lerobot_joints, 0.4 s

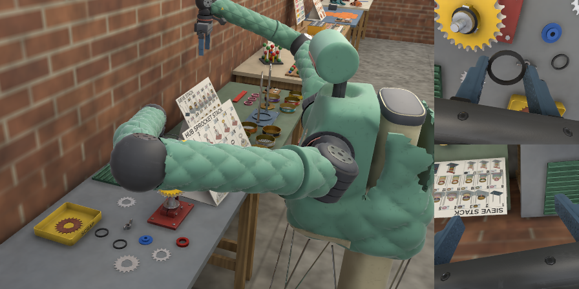R joints 142 78 -116 104 -73 112 -153, 609 -591 1261, 0 0 -100, 0 100 0, 110. L joints 113 43 -111 125 101 -77 68, 611 112 1003, 0 0 -100, 17 99 0, 44. Torso joints 618. Base. Camera 188 1299 1738, 16 -88 -44, -98 -20 4
{"right_j1.pos": 142.5, "right_j2.pos": 77.5, "right_j3.pos": -115.9, "right_j4.pos": 103.7, "right_j5.pos": -73.4, "right_j6.pos": 112.0, "right_j7.pos": -153.1, "right_grip.pos": 100, "left_j1.pos": 113.2, "left_j2.pos": 42.6, "left_j3.pos": -110.8, "left_j4.pos": 124.8, "left_j5.pos": 101.0, "left_j6.pos": -76.8, "left_j7.pos": 68.3, "left_grip.pos": 40, "t1.pos": 618.2, "forward.pos": 0.0, "left.pos": 0.0, "turn_left.pos": 0.0}

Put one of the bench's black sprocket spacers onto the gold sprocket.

{"right_j1.pos": 142.5, "right_j2.pos": 77.4, "right_j3.pos": -115.8, "right_j4.pos": 103.7, "right_j5.pos": -73.3, "right_j6.pos": 112.0, "right_j7.pos": -153.0, "right_grip.pos": 100, "left_j1.pos": 113.5, "left_j2.pos": 37.7, "left_j3.pos": -108.7, "left_j4.pos": 127.6, "left_j5.pos": 102.2, "left_j6.pos": -75.8, "left_j7.pos": 75.7, "left_grip.pos": 32, "t1.pos": 617.1, "forward.pos": 0.0, "left.pos": 0.0, "turn_left.pos": 0.0}
